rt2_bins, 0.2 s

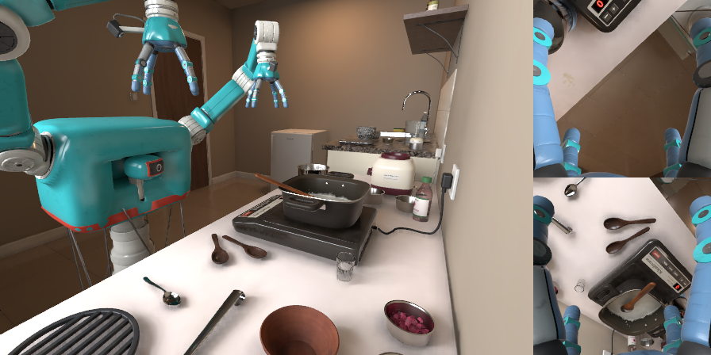R 408 -106 402, 0 0 -100, 0 100 0, 126, tips 0 -73 123, 72 0 123, 0 72 123, -72 0 123. L 415 277 375, 0 0 -100, 0 -100 0, 126, tips 0 73 123, 73 0 123, 0 -73 123, -73 0 123. Camera 875 -490 360, -50 83 -25, 86 51 0

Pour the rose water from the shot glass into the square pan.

0 128 127 113 128 130 128 0 128 128 128 128 128 128 128 128 128 128 128 128 128 128 113 128 128 128 0 128 128 128 128 128 128 128 128 128 128 128 128
